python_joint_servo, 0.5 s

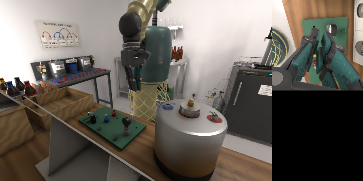R joints 147 -13 -31 114 44 -45 114, 666 -376 1039, 11 2 -99, 23 -97 0, 8. Torso joints 608. Camera 1137 -520 1219, -88 28 -38, 31 95 -1
arm.servo_j([2.574, -0.232, -0.534, 1.998, 0.772, -0.783, 1.983])
arm.gripper.move(0.008)
torso.move(0.608)

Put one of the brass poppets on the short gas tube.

arm.servo_j([2.622, -0.242, -0.465, 1.794, 0.618, -0.962, 1.973])
arm.gripper.move(0.000)
